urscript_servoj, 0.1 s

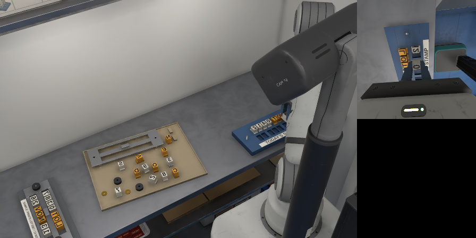R joints 41 42 107 0 32 -131, 451 -341 86, -1 1 -100, -100 1 1, 20. Torso joints 586. Base. Camera -361 558 1159, 64 -34 -68, -50 -86 -4
servoj([0.7179, 0.7379, 1.8617, 0.0026, 0.5512, -2.2800])
rq_move(209)
set_torso([0.586])
set_base([0.000, 0.000, 0.0000])

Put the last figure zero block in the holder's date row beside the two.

servoj([0.7282, 0.7893, 1.8445, -0.0057, 0.5112, -2.2823])
rq_move(255)
